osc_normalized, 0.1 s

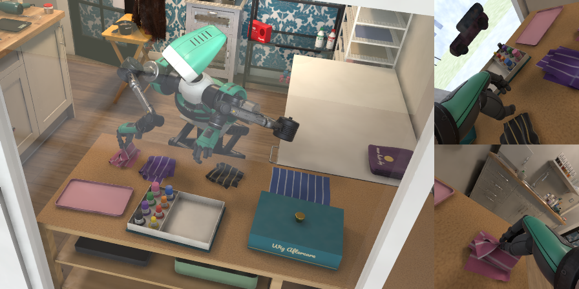R 577 -29 872, 8 -23 -97, 33 -91 24, 0, tips 14 39 126, 23 49 125, 4 49 126, -10 43 56, -22 42 51. L 466 326 929, -1 -1 -100, -100 -7 1, 34, tips 15 -23 125, 24 -71 125, 6 -71 125, -10 -40 66, -22 -39 59. Base. Camera 1556 1142 1993, -67 -46 -59, -60 79 7

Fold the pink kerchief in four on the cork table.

[-0.013, 0.025, -0.042, -0.039, -0.017, -0.006, 1.00, 0.000, 0.000, 0.000, 0.000, 0.000, 0.000, 0.000, 0.000, 0.000, 0.000, 0.000, 0.000, 0.000, 0.000, 0.000, 0.000, 0.000, 0.000, 0.000, 0.000, 0.000, 0.30, 0.000, 0.000, 0.000, 0.000, 0.000, 0.000, 0.000, 0.000, 0.000, 0.000, 0.000, 0.000, 0.000, 0.000, 0.000, 0.000, 0.000, 0.000]
